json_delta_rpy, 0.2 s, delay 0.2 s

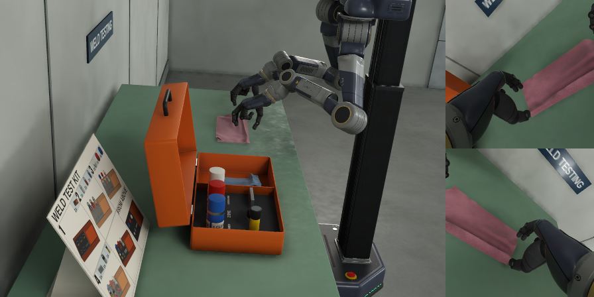R 414 -107 70, 17 0 -99, 99 3 17, 54, tips 15 12 124, 23 82 125, 7 82 125, -10 40 66, -21 39 59. L 412 125 71, 17 0 -98, -98 2 -17, 54, tips 15 -12 124, 24 -81 126, 6 -82 126, -10 -41 66, -21 -40 59. Base. Camera 555 2125 837, -3 -92 -40, -100 0 7

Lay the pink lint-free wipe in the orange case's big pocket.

{"right": {"position": {"x": 10.6, "y": 0.2, "z": -0.7}, "rotation": {"roll": -0.4, "pitch": 1.1, "yaw": 6.9}, "grip": 0.57}, "left": {"position": {"x": -0.6, "y": -2.5, "z": -0.6}, "rotation": {"roll": 0.4, "pitch": 0.9, "yaw": -6.9}}}
